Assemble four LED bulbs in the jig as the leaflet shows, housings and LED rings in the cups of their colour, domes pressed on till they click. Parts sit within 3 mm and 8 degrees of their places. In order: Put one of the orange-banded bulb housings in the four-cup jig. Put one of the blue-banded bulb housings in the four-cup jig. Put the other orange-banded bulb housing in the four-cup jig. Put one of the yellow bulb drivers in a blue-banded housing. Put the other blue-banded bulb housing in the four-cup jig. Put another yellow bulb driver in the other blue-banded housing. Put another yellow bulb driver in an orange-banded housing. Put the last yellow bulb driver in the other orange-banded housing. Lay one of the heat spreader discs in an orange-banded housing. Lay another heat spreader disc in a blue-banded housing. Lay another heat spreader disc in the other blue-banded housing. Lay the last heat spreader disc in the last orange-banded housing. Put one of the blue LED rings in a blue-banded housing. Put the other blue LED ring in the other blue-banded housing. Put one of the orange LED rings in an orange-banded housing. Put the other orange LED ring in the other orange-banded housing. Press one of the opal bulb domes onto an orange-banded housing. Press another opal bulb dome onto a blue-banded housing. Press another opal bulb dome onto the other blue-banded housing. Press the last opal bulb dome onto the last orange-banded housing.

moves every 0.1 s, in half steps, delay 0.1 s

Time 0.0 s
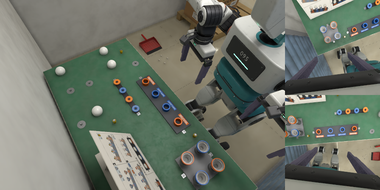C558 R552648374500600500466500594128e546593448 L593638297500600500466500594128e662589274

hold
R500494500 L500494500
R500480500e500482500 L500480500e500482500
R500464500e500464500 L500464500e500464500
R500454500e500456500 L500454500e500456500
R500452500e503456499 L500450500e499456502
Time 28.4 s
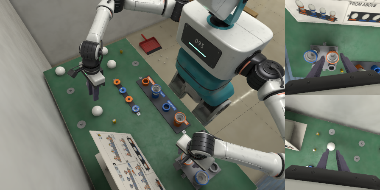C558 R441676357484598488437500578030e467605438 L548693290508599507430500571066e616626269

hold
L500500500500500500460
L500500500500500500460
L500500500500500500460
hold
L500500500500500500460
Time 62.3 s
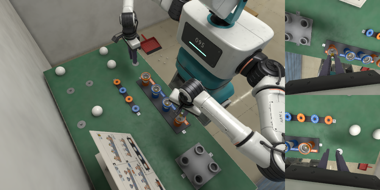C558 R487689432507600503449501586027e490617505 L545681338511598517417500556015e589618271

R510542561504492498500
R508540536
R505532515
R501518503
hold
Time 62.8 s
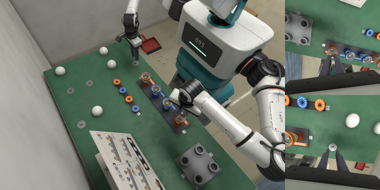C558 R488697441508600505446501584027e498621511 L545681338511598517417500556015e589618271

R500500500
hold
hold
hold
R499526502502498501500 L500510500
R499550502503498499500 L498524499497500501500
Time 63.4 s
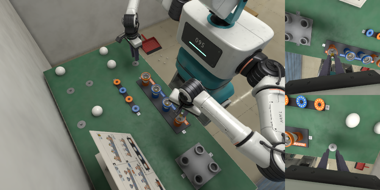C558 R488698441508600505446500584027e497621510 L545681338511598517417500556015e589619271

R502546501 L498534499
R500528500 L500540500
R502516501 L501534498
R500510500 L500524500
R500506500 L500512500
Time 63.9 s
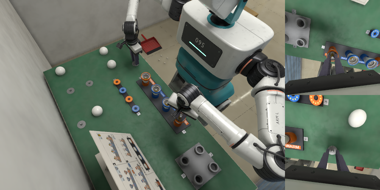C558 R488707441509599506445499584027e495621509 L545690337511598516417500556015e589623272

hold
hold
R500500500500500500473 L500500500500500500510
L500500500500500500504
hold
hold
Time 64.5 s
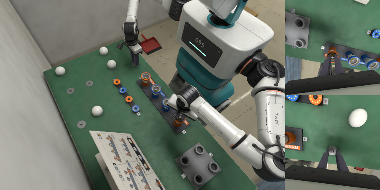C558 R488708441509599506445499584017e495621509 L545691337511598516417500556020e589623272

L500500500
hold
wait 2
R500498500497500501500 L500502500502500501500
R501494498 L500502500503502499496
R501480498
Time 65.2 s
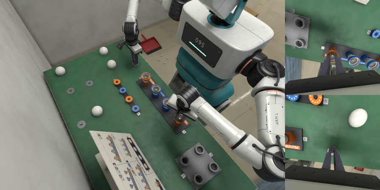C558 R488708441508600505445500584010e496621509 L545691337511598516417500556018e589623271

R500464500
R503446495
R505430484
R514424464
R523428441
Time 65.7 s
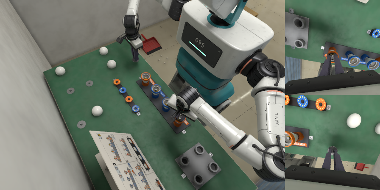C558 R489694439508600505445500584010e494619508 L545691337512598517418500557014e589624272

R529446421e424450425 L498496499
R535464408e419446405 L500492500
R536476404e425450387 L501484498
R538488403e437458388 L498472499500500500540
R536494411 L487456499499502502500
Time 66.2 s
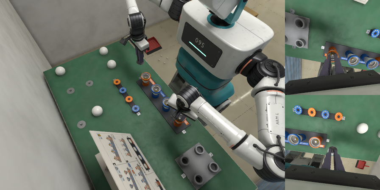C558 R498682416508600506445499584010e474606481 L545688337511598517418500557014e589622271

R529498426 L472446496499506502500
R520504446 L446450491496510502500
R513510465 L421460490494516506500
L409472489491518506500e435476527
R500502496 L406484487491520506500e434480532
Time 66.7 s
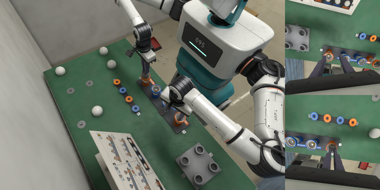C558 R504682401508600506445500584010e469603465 L531676335510599512424499564054e576615276

R501500498 L403492485493520507500e442488531
L403496485494520510500
L403500485494520510500
L404502486492520509500
L413504487492516509500
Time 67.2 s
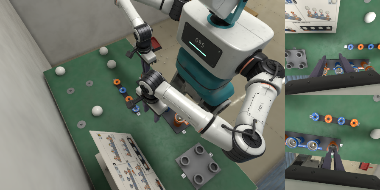C558 R504682400508600505445500584010e469603465 L504674331505600504437500578054e560613286

L427506488495514508500
L449508491497510508500
L468512494498506506500
L483508496
hold
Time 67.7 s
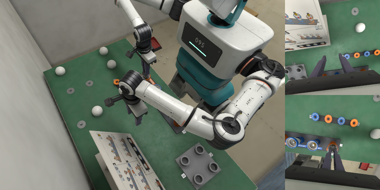C558 R504682400508600505445500584010e469603465 L489676329500600501446499584054e554614292

hold
hold
R499514502
R499530502
R502532501
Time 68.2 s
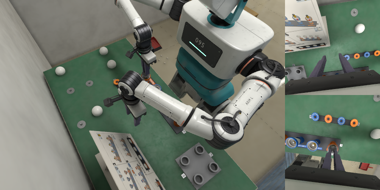C558 R504685401508600505445500584010e468605464 L489676329500600501445499584054e554614291

R502526501
R500518500
R498512499500500500510
R500506500500500500505
R500502500
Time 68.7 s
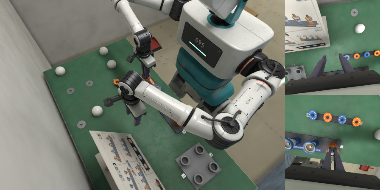C558 R504690401508600505445500584010e468608464 L489676329500600501445499584054e554614291

Re501492498
hold
hold
hold
hold
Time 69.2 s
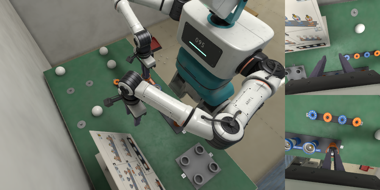C558 R504690401508600505445500584015e468607463 L489676329500600501445499584054e554614291

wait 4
R500498500
R500494500
R500484500
R496474500502502501512
R471472500
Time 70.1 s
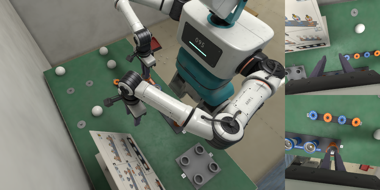C558 R504687401508600505446500584015e468605464 L489676329500600501445499584054e554614291

R442476501500504500500
R419484500497506501500
R405494500498506503500
R397502501500506504500e505504518
R396504502500508504500e504502512
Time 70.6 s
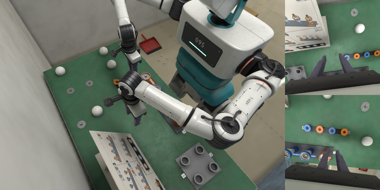C558 R481684401507600504450500587027e470606472 L489676329500600501445499584054e554614291

R397506501498508506500e501504506
R397508500498506506500
R397510501498506503500
R397512501498508503500
R397514501498508506500
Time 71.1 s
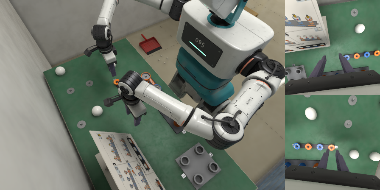C558 R453686401505600502456500590027e470608471 L489676329500600501445499584054e554614291

R398516499498506506500
R400520500498506506500
R403526499498506506500e489510462
R417532499498506506500e488512459
R435534498
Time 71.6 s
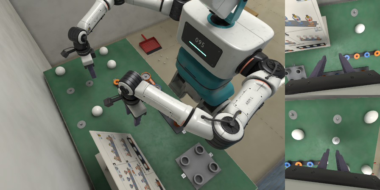C558 R426692401502600501462500592027e467612462 L489676329500600501445499584054e554614291

R459532497500502504500
R481528497
R494516498499502502500
hold
hold
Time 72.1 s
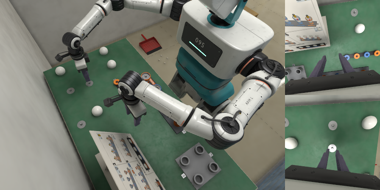C558 R421698401500600500464500593027e466615459 L489676329500600501445499584054e554614291

hold
hold
R499526497
R498550496500498500500
R498548499
R500530500
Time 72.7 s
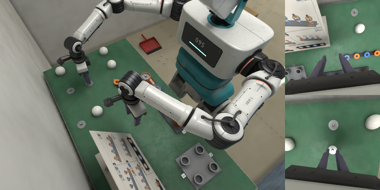C558 R420705400500600500463500593027e466619457 L489676329500600501445499584054e554614291

R501516498
R500510500
R500506500
hold
hold
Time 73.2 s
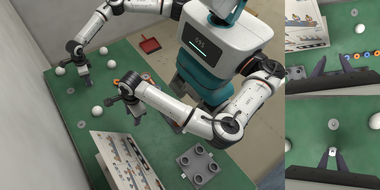C558 R420708400500600500463500593027e466620456 L489676329500600501445499584054e554614291

R500500500500500500473
hold
hold
hold
hold
hold
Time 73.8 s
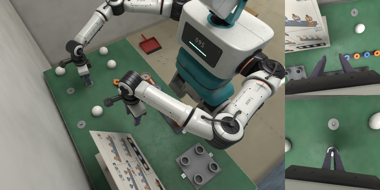C558 R420708400500600500463500593010e466620456 L489676329500600501445499584054e554614291

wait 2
R500496500
R500492500
R500478500
R500464500
R511448498
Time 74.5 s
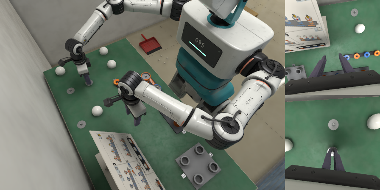C558 R420703400500600500463500593010e466618457 L489676329500600501445499584054e554614291

R525438495500502500500
R549438491
R572446484e509464527
R584458480
R591468480501500498500
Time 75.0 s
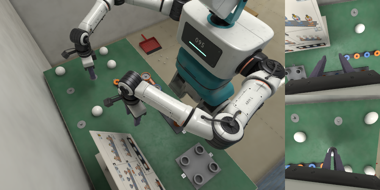C558 R435688397499600500463500593010e468609464 L489676329500600501445499584054e554614291

R594476480
R597482479
R598488477
R598490477
R597492479e499484483
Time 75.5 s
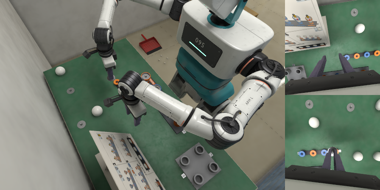C558 R462683391499600500463500593010e468606466 L489676329500600501445499584054e554614291

R597494479e498484477
R598496477e496486469
R598498477e496486462
R598498477
R598496477
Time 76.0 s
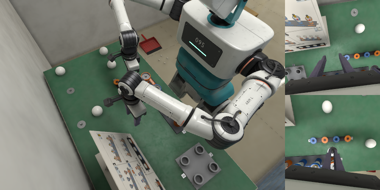C558 R489682385499600500463499593010e468601456 L489676329500600501445499584054e554614291

R597496479
R594500480
R584502480
R570504483
R551506488e508490455
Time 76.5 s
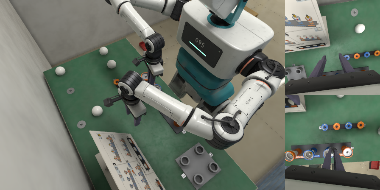C558 R513682380499600500464499593010e469598438 L489676329500600501445499584054e554614291

R533506493
R516504498
hold
R500500500
hold
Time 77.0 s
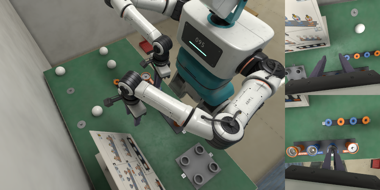C558 R518683379500600500463500593010e469597434 L489676329500600501445499584054e554613291

hold
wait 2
R500512500
R499526502
R499528502500498500500
R500524500
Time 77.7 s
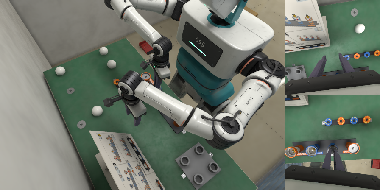C558 R518687380500600500463500593010e469600433 L489676329500600501445499584054e554613291

R500520500
R498514499500502500510
R498506499500500500504
R500502500500500500500
hold
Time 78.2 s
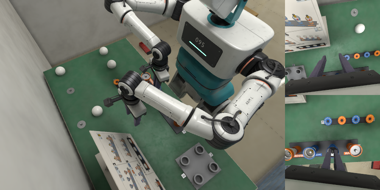C558 R518690379500600500463500593019e469602432 L489676329500600501445499584054e554613291

hold
hold
hold
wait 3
R500496500
R500492500
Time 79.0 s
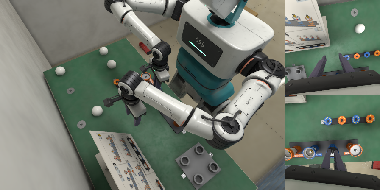C558 R518690379500600500463500593014e469602432 L489676329500600501445499584054e554613291

R500484500
R496476500500500500513
R470472502499502502500
R440476504
R415484507499504502500
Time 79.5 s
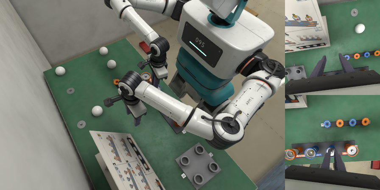C558 R511684380499600500464500593028e468599439 L489676329500600501445499584054e554613291

R400492507500506504500e497500560
R394498506498506506500
R394500506498504506500
R395504508498504506500
R396504507498506506500
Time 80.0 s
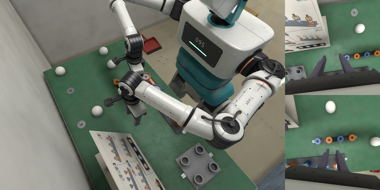C558 R482683382495600498468500595027e467602454 L489676329500600501445499584054e554614291

R394504506498506506500
R393504507498504506500e502504516
R395506508498504506500
R396506507498506506500
R396508507500506507500
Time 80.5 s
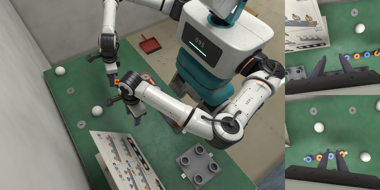C558 R453685383491600497473500596027e467605459 L489676329500600501445499584054e554614291

R394508506499504509500
R394508506497504508500
R397510505498506506500
R397512505498506506500
R395514504498504506500
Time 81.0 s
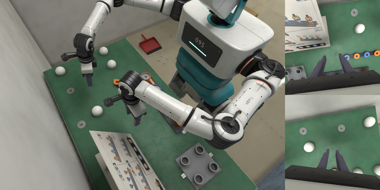C558 R423688385486599497478500598027e466609454 L489676329500600501445499584054e554614291

R395516504497504508500
R400520504497504508500
R412524503498504506500
R429528499498504506500
R454528497
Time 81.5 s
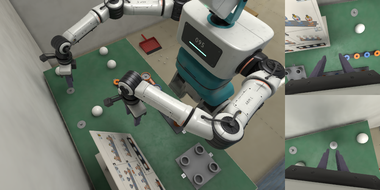C558 R398694387482598496482500598027e466617439 L489676329500600501445499584054e554614291

R476524496
R489514498501500503500
hold
hold
hold
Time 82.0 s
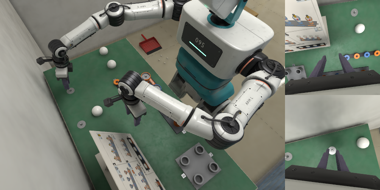C558 R395697387481598497482500598027e466620436 L489676329500600501445499584054e554614291

hold
R501528498500502500500 L503484495
R499552497 L509472487
R498548499 L519484470498500499500
R500530500499500502500 L527504458
R501518498 L523518465
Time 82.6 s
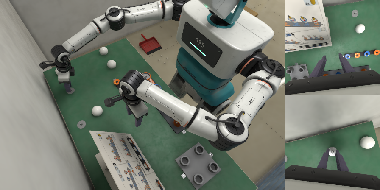C558 R395706387481598497483500599027e467625434 L492673324500600500445500584054e559612287

R500512500 L512520482
L504512493
hold
hold
R500500500500500500473
hold
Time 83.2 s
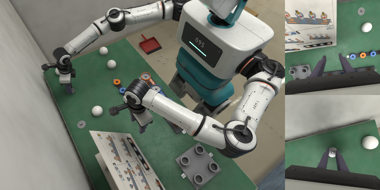C558 R395708387480598496483500599027e467626433 L495676320500600500445500584054e561614286

hold
hold
hold
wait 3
R500498500
R500494500500498500500
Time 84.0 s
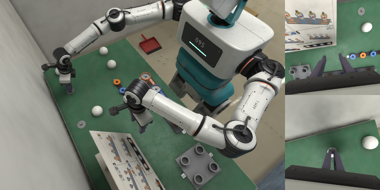C558 R395708387480598496483500599010e467626433 L495676320500600500445500584054e561614286

R500480500
R503464499
R514448497
R530440493e496450533 Le500498500
R557442489501500498500e497444546
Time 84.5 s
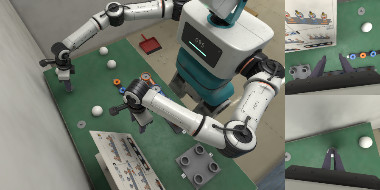C558 R398697386480598496482500598010e466618439 L494676320500600500445500584054e561614286

R581450485 L500500500
R591460480
R596472481
R598478480
R600482478
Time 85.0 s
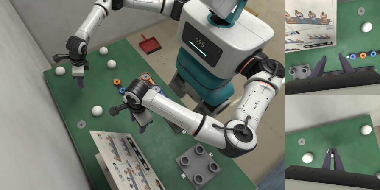C558 R423686381480598496482500598010e466607451 L494676320500600500445500584054e561613286

R600486478
R601490477
R601492477
R602492478
R601494477e504480476
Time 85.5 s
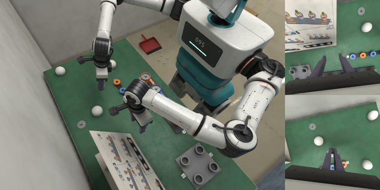C558 R451683375480598496482500598010e467603451 L494676320500600500445500584054e561613286

R601496477
R602496478
R601496480
R600498478
R601498477
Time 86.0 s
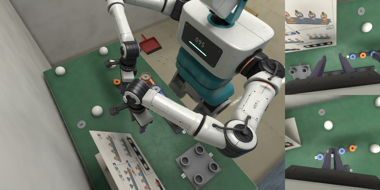C558 R479682369480598496482500598010e468599440 L494676320500600500445500584054e561613286

R601498480
R601498480e520482432
R600498478
R601498477
R602498478
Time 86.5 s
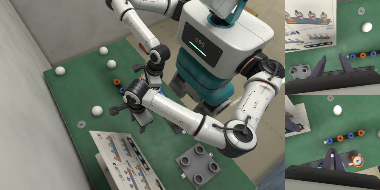C558 R507682363480598497482500598010e474595421 L495676320500600500445500584054e561613286

R598500480
R586502481
R572502484
R553504489
R533506493
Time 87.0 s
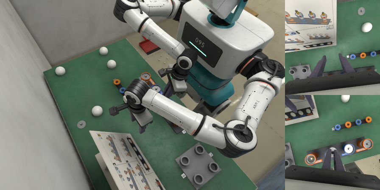C558 R529682359480598497482500598010e484594403 L495676320500600500445500584054e561613286

R517506496
hold
R500500500
hold
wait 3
R498514499
